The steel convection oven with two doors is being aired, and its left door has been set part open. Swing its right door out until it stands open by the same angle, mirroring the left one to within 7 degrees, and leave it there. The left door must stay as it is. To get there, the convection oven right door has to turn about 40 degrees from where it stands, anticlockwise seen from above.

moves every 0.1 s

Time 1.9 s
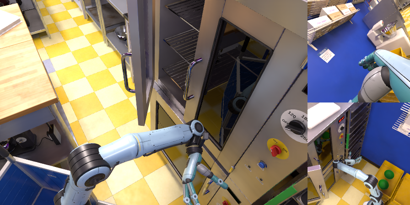C550 R553701308560524424421501438114t518487647i525624648m505625649r485625645l467623622e452659320

hold
R499499502500499500500t500503501i500496501m500496500r500496500l500497501
R498497506500496501500t500507501i500493501m500493500r500493500l500495503
R495493513500492502500t500510501i500491500m500490500r500490500l500493504
R491489521500486503500t500511500i500491500m500490500r500490500
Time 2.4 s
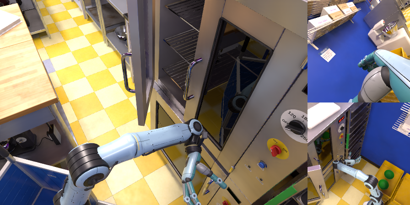C550 R553701309561525425422500437108t518493648i525618650m505619649r485619645l466619624e450659320

R488485529500482504500t500510500i500491500m500489500r500490500l501494503
R485482534500478504500t500510500i500490500m500489500r500490500l500494502
R484480538500476505500t500510500i500489500m500489500r500490500l500493503
R482479539500474505500t500511500i500489500m500490500r500489500l500492502
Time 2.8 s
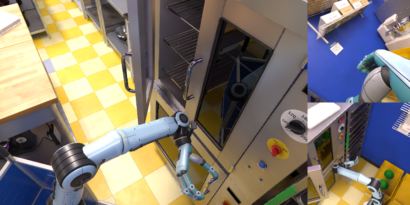C550 R550697318573527437435498424081t518506648i525605649m505605649r485606645l467610628e440655317

R482478540499473506500t500505500i500498500m500499500r500494500l500492501
R481478540499473506500t501520498i500491499m500495499r500496500l500493500
R481477540499473506500t500499500i500498500m500497500l500499500
R481477540500474505500t500499500m500499500l500499500
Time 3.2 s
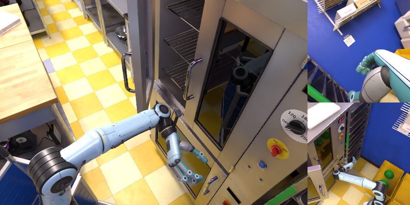C550 R544690333586532461461493408055t518522648i525594649m505596649r485597645l467600630e427652312

R482477540500474505500t499493500m500500501
R482477540500474506500t500498500
R483477540500473506500m500499500
R483477540500473506500
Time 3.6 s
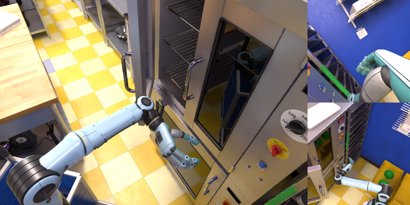C550 R539683346592537485488492401063t518515648i525596649m505597649r485597645l467599630e418650304

R484477540500473505500
R485478540500473505500
R486478540500473505500
R487478539500473505500
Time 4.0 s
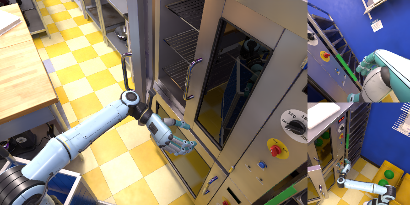C550 R534677359590542510515491402063t518515648i525596649m505596649r485597645l467599630e411650296

R488479540499473506500
R489479539500473506500
R491480539500473506500
R492480539500473505500
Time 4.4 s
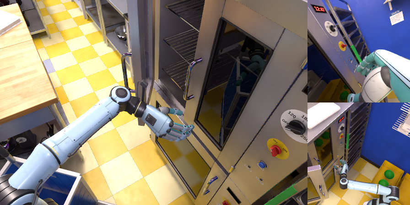C550 R531671370583547531539492408063t518515648i525596649m505596649r485597645l467599630e407650290

R494482539500473505500
R496483539500473505500
R498483538500473505500
R501484538500474506500
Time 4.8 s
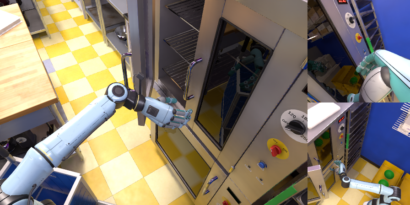C550 R528666385566552554565495424063t518515648i525596649m505596649r485597645l467599630e405650288

R502486536500475505500
R504489533500477505500
R504491527500481503500
R505493519501486502500
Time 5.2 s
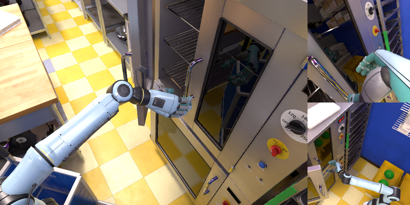C550 R528662396548556567582499443063t518515648i525596649m505596649r485597645l467599630e405650290

R504495512501491501500
hold
hold
R500499501
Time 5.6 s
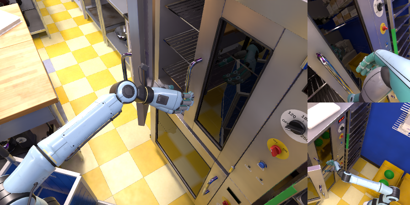C550 R528661399542556571586500449063t518515648i525596649m505596649r485597645l467599630e406650291

hold
hold
R501501501
R503503504t500504500i500496500m500496500r500496500l500496500
R507505509500500501500t500505500i500495500m500495500r500495500l500495500
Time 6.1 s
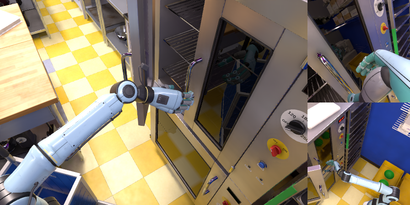C550 R529661399542556572586500449062t518516648i525595649m505595649r485596645l467598630e406650291

R512508517t500505500i500495500m500495500r500495500l500495500
R516509523t500504500i500494500m500495500r500495500l500495500
R519508528t500504500i500494500m500495500r500495500l500495500
R520507530t500504500i500494500m500495500r500495500l500495500
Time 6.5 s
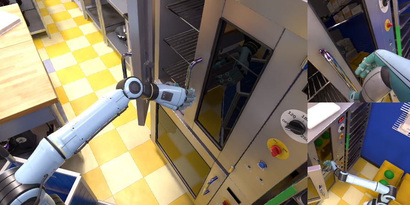C550 R533664406542556571586500449047t518522648i525586649m505587649r485588645l467590630e411650296

R519505530500501500500t500504500i500494500m500495500r500495500l500495500
R517503528t500504500i500494500m500495500r500495500l500495500
R514501523t500505500i500494500m500495500r500495500l500495500
R511501517t500505500i500494500m500495500r500495500l500495500
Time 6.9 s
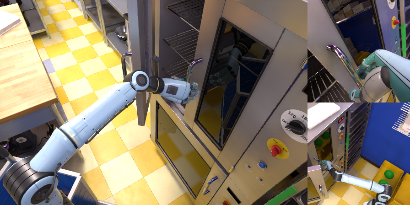C550 R538665414542556571586501449036t518527648i525579650m505582649r485582645l467585630e417650304

Rt500505500i500494500m500495500r500495500l500495500
R503500505t500505500i500494500m500495500r500495500l500495500
Rt500505500i500494500m500495500r500495500l500495500
Rt499505500i500494500m500495500r500495500l500495500
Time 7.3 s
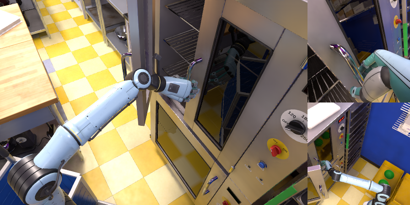C550 R540665416542556571586500448023t518533648i525572650m505575649r485576645l467578630e419650306

Rt499505500i500493500m500495500r500495500l500495500
Rt500505500i500493500m500495500r500495500l500495500
Rt500506500i500493500m500495500r500495500l501494500
Rt500506500i500495499m500495500r500499500l501494500
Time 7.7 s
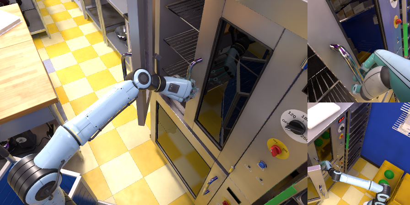C550 R540665416542556571586500448008t518540648i525563650m505568649r485571645l467570630e419650306

Rt500506500m500495500r500500499l500494500
Rt500506500m500494500l500495500
Rt500506500m500499500l500496500
Rt500502499m500498499
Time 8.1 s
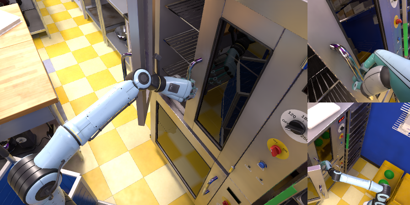C550 R540665416542556571586500449000t518545649i525561649m505566650r485572645l467564630e419650306

Rt502517494i499491497m500494497r500498499l500495500
Rt504532485i498482492m500489494r500496499
Rt506541477i498477488m501486492r501494498
Rt506540478i500477488m501488493
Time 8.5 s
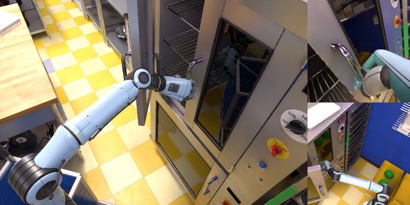C550 R540665417542556571586500449000t517550647i523560649m505563649r485571644l467560630e419650306

Ri501476488r501494498
R497499496
R494499494t506537480
R489499489
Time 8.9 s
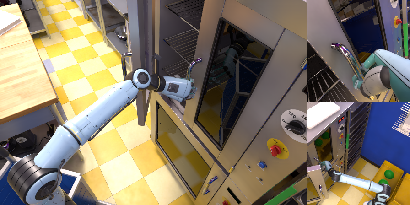C550 R539665417543556571586499449000t518550647i526559649m505563649r485571644l467560630e419650306

R483499483m501488494
R477498476
R472498470r501493497
R469498465
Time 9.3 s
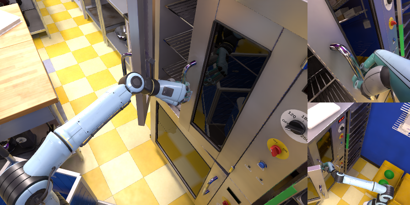C550 R533665411543556571586499449000t517550646i526559648m505562648r485571644l467560630e414650301

R468498461
R468498457m501490495
R469498455
R471498453t507537480
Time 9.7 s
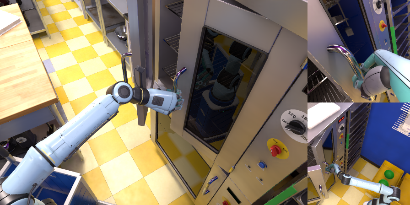C550 R523665399543556571586499449000t517551646i526559648m505560648r486571644l467560630e405650289

R473498451
R475498450i497476488
R477498449m500492496
R480498450i497476488m500493496
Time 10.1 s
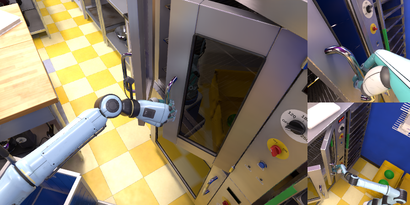C550 R517665387543556571586500449000t517551646i524560649m505559648r486571644l467560630e395652278

R483498451i498475487
R486498455t508536481m501491495
R489498460
R492498469
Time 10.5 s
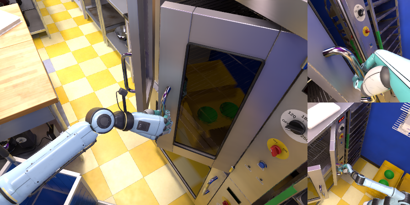C550 R512665374543556571586500449000t517551646i525559649m505558647r486571644l467560630e385655270

R495498478t508536481
R497498486
hold
Rt509536481
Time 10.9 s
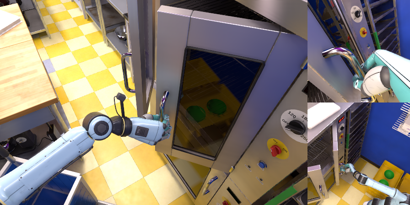C550 R511665368543556571586500449000t517551646i525559649m505558647r486571644l467560630e381657269

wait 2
Rt504519492i499487494m500496498r500497499
Rt499500500i500499500m500500501r500499500
Rt500499500i500501500m500501500r500501500l500501500
hold
Rt500500499i499500499m500501499r500501500l500502500
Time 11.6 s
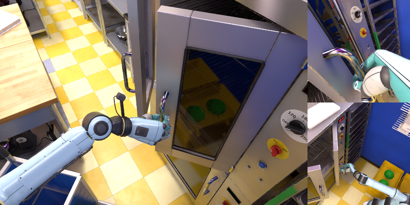C550 R511664368543556571586500449000t517549647i526561649m505559648r485573645l467560630e381657269

Ri499501500m500501500r500501500l500502500
Rt500496500i500504500m500505500r500505500l500505500
Rt500491501i500512501m500510501r500509500l500509500
Rt501487501i500513500m500514501r500511500l500513500
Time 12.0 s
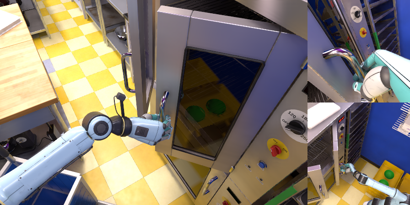C550 R511664368542556571586500449003t517545647i525567649m505565648r485578645l467566630e381657269

Rt501486501i500513500m500514501r500511500l500515500
Rt501487501i500511500m500513501r500511500l500515500
Rt500488501i500511500m500512501r500511500l500514500
Rt500488500i500511500m500511500r500511500l500512500
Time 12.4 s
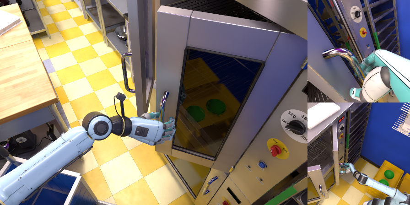C550 R511665368542556571586500449037t518528648i525583649m505583649r485593645l467585630e381657269

Rt500491500i500509500m500509500r500508500l500509500
Rt500495500r500504500
Rt500499500r499500500
Rr500498500l500501500
hold
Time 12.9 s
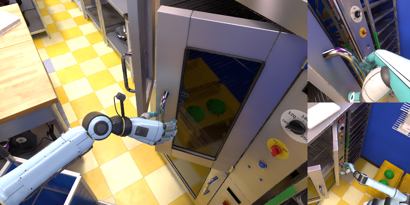C550 R511665368542556571586500449054t518520648i525592649m505591649r485599645l467594630e381657269

R498500497r500497500
R495499493r500497500
R490498483r500497500
R484496473r500497500
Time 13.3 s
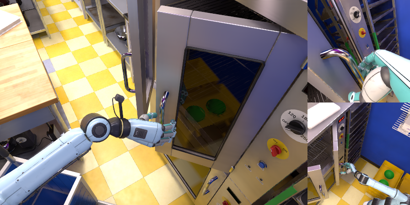C550 R510665366542556571586500448054t518520648i525592649m505591649r485596645l467594630e379657268

R478494461500501500500r500497500
R474493453500503500500r500497500
R473492449500504500500
R474492450500506500500
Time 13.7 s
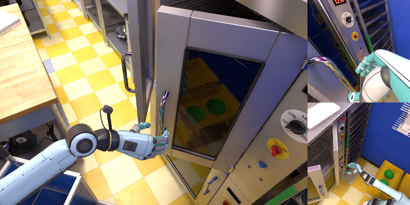C550 R503663354544556570585500447054t518520648i525592649m505591649r485593645l467594630e368662263

R478494456499506500500
R483495465499505501500
R489497476499504501500
hold
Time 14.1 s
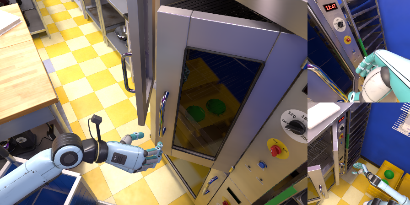C550 R498661341548556568581501442054t518520648i525592649m505591649r485592645l467594630e358667262

hold
hold
hold
hold
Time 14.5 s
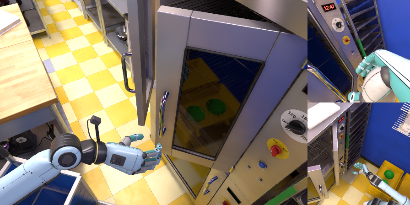C550 R497661340548556567581501441054t518520648i525592649m505591649r485592645l467594630e357668262

hold
hold
hold
hold
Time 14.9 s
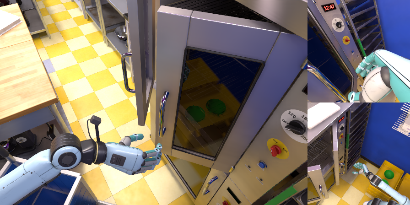C550 R497661340548557567581501441054t518520648i525592649m505591649r485592645l467594630e358668262

done
